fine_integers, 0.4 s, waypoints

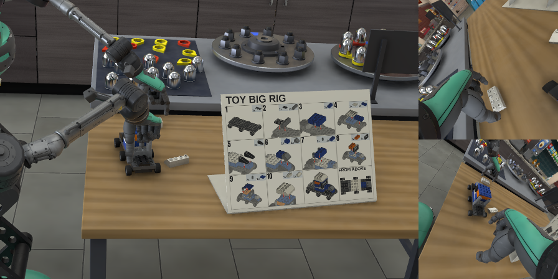R 423 -132 143, 0 0 -100, 35 94 0, 51, tips 15 2 124, 15 92 125, 6 44 74, -10 40 66, -22 39 60. L 487 292 49, 0 0 -100, -100 -9 0, 50, tips 15 -2 125, 15 -92 126, 6 -43 74, -10 -40 66, -21 -39 60. Base. Camera 350 -1650 969, 15 88 -46, 99 -12 8
42336,-13212,14317,5576,30884,-9,5122,1472,174,12426,1465,9217,12543,646,4376,7404,-988,4043,6589,-2155,3925,5987,48746,29200,4876,23197,-21114,-26,5028,1493,-218,12467,1496,-9165,12577,632,-4326,7434,-979,-3992,6604,-2147,-3900,5955,0,0,0

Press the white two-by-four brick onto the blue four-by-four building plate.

42339,-13218,14314,5575,30885,-9,5109,1477,183,12428,1461,9210,12543,644,4374,7370,-988,4043,6591,-2149,3932,5951,48808,29292,2093,23204,-21100,24,5010,1498,-200,12464,1499,-9184,12575,632,-4325,7489,-1011,-3994,6679,-2128,-3902,5942,10,-15,-1
